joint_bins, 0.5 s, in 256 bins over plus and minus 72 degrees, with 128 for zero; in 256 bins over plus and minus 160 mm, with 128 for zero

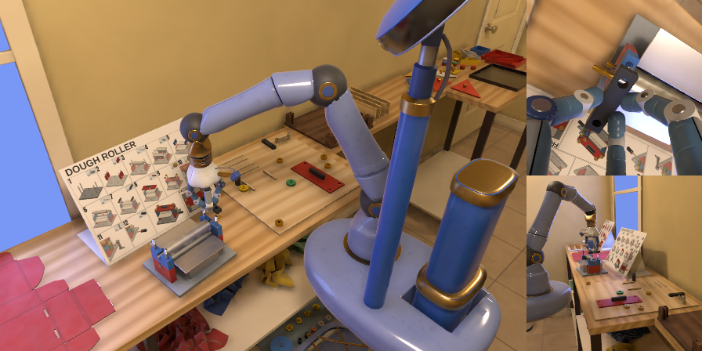R joints -28 24 22 93 -13 68 -41, 402 312 158, 2 -7 -100, -8 99 -7, 17, tips 0 -20 146, 11 9 144, -11 9 144. Torso joints 517. Base. Camera -396 796 909, 62 -53 -58, -66 -75 -1

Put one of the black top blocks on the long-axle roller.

128 129 129 128 129 128 126 3 128 128 128 127 128 127 128 128 128 128 128 128 128
